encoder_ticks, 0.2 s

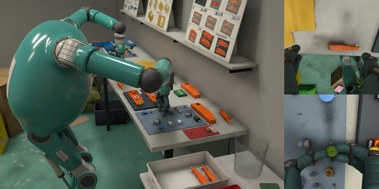R joints 78 57 -64 106 76 -86 -25, 468 -177 7, 0 -1 -100, 2 100 -1, 15, tips 0 -17 129, 12 16 131, -12 16 130. L joints 87 90 -70 132 -88 80 -26, 368 273 106, -1 0 -100, 0 -100 0, 126, tips 0 75 145, 12 -74 147, -12 -74 147. Torso joints 431. Base. Camera -22 -1415 661, 27 88 -39, 95 -30 -2
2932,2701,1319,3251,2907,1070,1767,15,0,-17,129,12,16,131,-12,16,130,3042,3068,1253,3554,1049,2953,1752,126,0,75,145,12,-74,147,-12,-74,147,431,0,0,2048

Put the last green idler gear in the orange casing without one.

2932,2702,1320,3252,2908,1069,1768,0,0,-14,128,12,14,130,-12,14,129,3042,3068,1253,3554,1049,2953,1752,126,0,75,145,12,-74,147,-12,-74,147,431,0,0,2048
